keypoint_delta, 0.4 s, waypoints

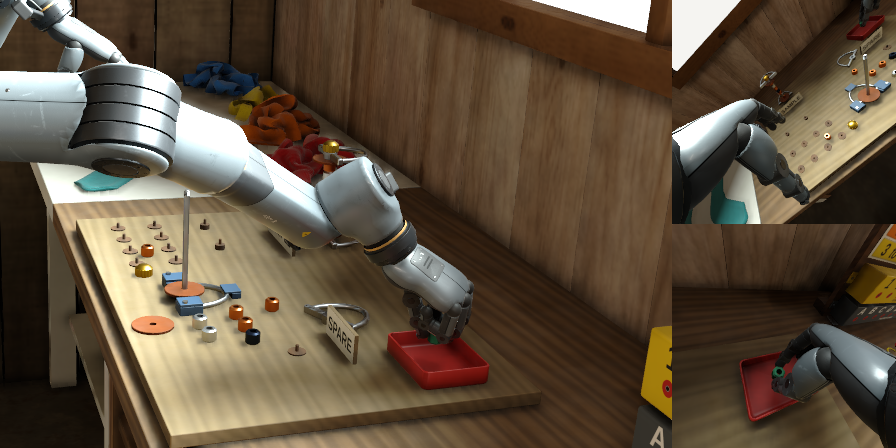R 162 562 1284, 5 94 33, 93 8 -36, 6, tips 17 30 124, 25 60 125, 6 45 67, -13 41 60. L -341 389 1656, -1 100 0, -97 -1 -23, 96, tips 17 13 122, 29 -106 123, 6 -107 125, -18 -107 121. Base. Camera 630, 2 32 95, 100 -7 0

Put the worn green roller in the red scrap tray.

R501523501505500498494499502t501506499i499494498m500500500r500500500 L500500500
